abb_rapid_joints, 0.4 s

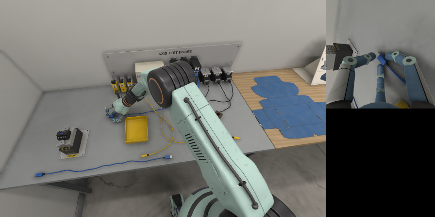R joints -25 56 79 -109 -41 -121, 522 438 870, 1 72 -69, -3 -69 -72, 27, tips 0 -22 146, 19 10 146, -19 11 147. Torso joints 299. Base. Head -8 54. Camera 43 200 1542, 58 -8 -81, -14 -99 0
MoveAbsJ [-25.3,56.3,79.1,-108.8,-40.5,-121.1], vmax, fine, tool0;
g_MoveTo 27.4;
Set_thumb [0.0,-21.9,146.3];
Set_index [18.7,10.4,146.5];
Set_middle [-19.2,10.6,146.5];
Set_torso [298.8];
Set_base [0.0,0.0,0.0];
Set_head [-8.0,53.9];

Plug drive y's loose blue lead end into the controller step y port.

MoveAbsJ [-25.3,56.8,78.8,-108.4,-40.3,-121.6], vmax, fine, tool0;
g_MoveTo 16.6;
Set_thumb [0.0,-16.1,146.3];
Set_index [13.1,7.4,146.3];
Set_middle [-13.7,7.7,146.4];
